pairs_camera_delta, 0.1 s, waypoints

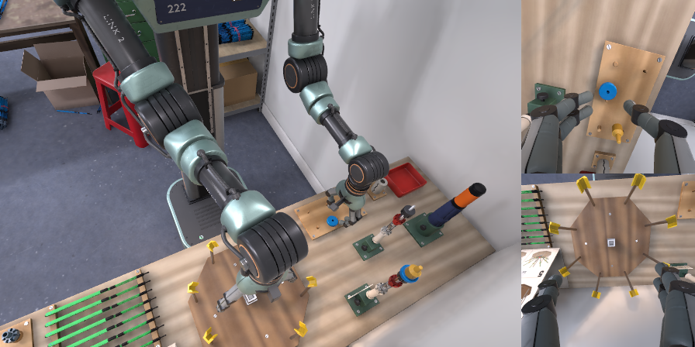R -7 225 569, -9 56 82, 89 -32 32, 126, tips 0 -75 146, 12 74 147, -12 74 147. L 237 119 889, -9 56 82, -60 -69 41, 43, tips 0 31 146, 12 -29 146, -12 -29 147. Base. Camera 1633, 9 -56 -82

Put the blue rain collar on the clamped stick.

R: position x=+0 y=+0 z=+0 rotation rx=-0.1 ry=+0.0 rz=+0.0 | L: position x=-5 y=+27 z=+40 grip=-9 thumb thumb_x=+0 thumb_y=-6 thumb_z=+0 index index_x=+0 index_y=+4 index_z=+0 middle middle_x=+0 middle_y=+5 middle_z=+0 | base forward=+0 left=+0 turn_left=+0.0
